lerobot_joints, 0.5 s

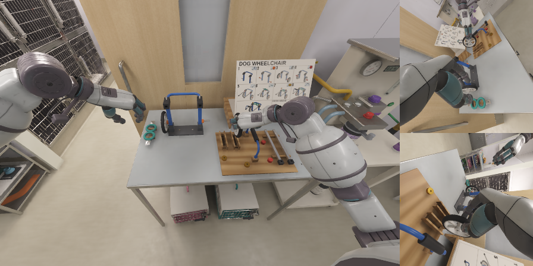R joints 25 41 -9 122 66 -69 -71, 619 -225 1056, 66 0 -75, 0 100 0, 12, tips 22 41 152, 33 74 154, 9 74 154. L joints 60 69 -43 128 81 -64 -25, 561 241 1163, 33 11 -94, -33 94 -1, 34, tips 21 -31 153, 34 -85 155, 9 -85 155. Torso joints 556. Head -3 47. Camera 123 -5 1537, 68 -3 -73, -5 -100 0
{"right_j1.pos": 24.9, "right_j2.pos": 41.4, "right_j3.pos": -9.5, "right_j4.pos": 122.1, "right_j5.pos": 65.8, "right_j6.pos": -69.5, "right_j7.pos": -70.8, "right_grip.pos": 10, "right_thumb_x.pos": 21.7, "right_thumb_y.pos": 41.4, "right_thumb_z.pos": 152.4, "right_index_x.pos": 33.0, "right_index_y.pos": 73.9, "right_index_z.pos": 154.0, "right_middle_x.pos": 8.7, "right_middle_y.pos": 73.7, "right_middle_z.pos": 154.1, "left_j1.pos": 59.7, "left_j2.pos": 68.8, "left_j3.pos": -42.6, "left_j4.pos": 127.5, "left_j5.pos": 80.5, "left_j6.pos": -64.0, "left_j7.pos": -24.8, "left_grip.pos": 29, "left_thumb_x.pos": 20.8, "left_thumb_y.pos": -30.6, "left_thumb_z.pos": 152.9, "left_index_x.pos": 33.6, "left_index_y.pos": -85.1, "left_index_z.pos": 154.5, "left_middle_x.pos": 8.7, "left_middle_y.pos": -84.9, "left_middle_z.pos": 154.6, "t1.pos": 556.5, "pan.pos": -2.9, "tilt.pos": 47.0}

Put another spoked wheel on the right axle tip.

{"right_j1.pos": 36.4, "right_j2.pos": 34.0, "right_j3.pos": -18.2, "right_j4.pos": 113.1, "right_j5.pos": 60.2, "right_j6.pos": -70.7, "right_j7.pos": -69.7, "right_grip.pos": 0, "right_thumb_x.pos": 24.5, "right_thumb_y.pos": 67.6, "right_thumb_z.pos": 142.4, "right_index_x.pos": 31.1, "right_index_y.pos": 61.0, "right_index_z.pos": 149.2, "right_middle_x.pos": 8.0, "right_middle_y.pos": 61.7, "right_middle_z.pos": 148.4, "left_j1.pos": 59.8, "left_j2.pos": 68.7, "left_j3.pos": -42.5, "left_j4.pos": 127.6, "left_j5.pos": 80.5, "left_j6.pos": -64.2, "left_j7.pos": -24.7, "left_grip.pos": 29, "left_thumb_x.pos": 20.9, "left_thumb_y.pos": -30.0, "left_thumb_z.pos": 152.8, "left_index_x.pos": 33.6, "left_index_y.pos": -85.8, "left_index_z.pos": 154.5, "left_middle_x.pos": 8.6, "left_middle_y.pos": -85.2, "left_middle_z.pos": 154.6, "t1.pos": 556.0, "pan.pos": -2.9, "tilt.pos": 46.9}
